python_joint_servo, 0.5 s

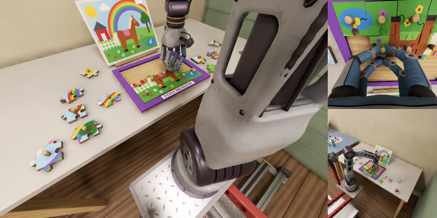R joints 25 1 124 1 55 -114, 652 -156 34, 0 1 -100, 2 100 1, 7, tips 18 -10 147, 18 13 146, -18 6 146, -18 -6 146. Torso joints 124. Base. Camera 301 146 328, 49 -36 -79, -59 -81 0
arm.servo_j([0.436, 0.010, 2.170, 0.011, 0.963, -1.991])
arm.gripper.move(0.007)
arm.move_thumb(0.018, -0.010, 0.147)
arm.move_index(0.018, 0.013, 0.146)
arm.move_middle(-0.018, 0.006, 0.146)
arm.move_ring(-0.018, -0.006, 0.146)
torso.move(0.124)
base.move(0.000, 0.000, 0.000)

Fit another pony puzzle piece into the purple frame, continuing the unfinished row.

arm.servo_j([0.437, 0.011, 2.172, 0.013, 0.960, -1.993])
arm.gripper.move(0.025)
arm.move_thumb(0.018, -0.021, 0.146)
arm.move_index(0.018, 0.021, 0.146)
arm.move_middle(-0.018, 0.017, 0.146)
arm.move_ring(-0.018, -0.017, 0.146)
